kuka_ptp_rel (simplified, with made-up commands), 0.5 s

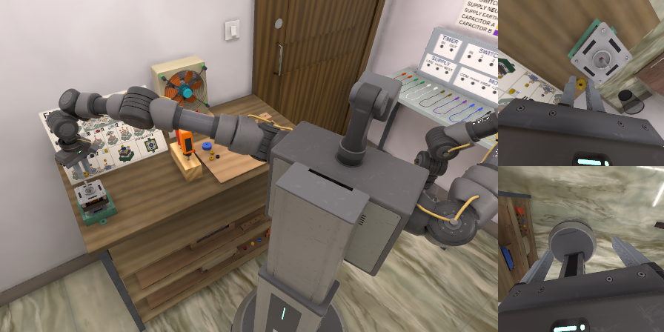R joints 127 15 -134 144 -43 -1 -156, 342 -180 914, 0 0 -100, 0 -100 0, 110. L joints 59 129 -123 40 -61 56 108, -259 802 972, 1 0 -100, -99 -14 -1, 19. Torso joints 679. Base. Camera -587 -133 1762, 61 42 -67, 58 -81 2

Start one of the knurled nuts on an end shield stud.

R: PTP_REL {A1 -0.03, A2 -0.03, A3 0.00, A4 -0.07, A5 0.00, A6 0.03, A7 -0.02}
L: PTP_REL {A1 6.33, A2 -2.38, A3 -16.80, A4 -8.86, A5 10.21, A6 10.02, A7 5.03}
L: GRIP(10.2)
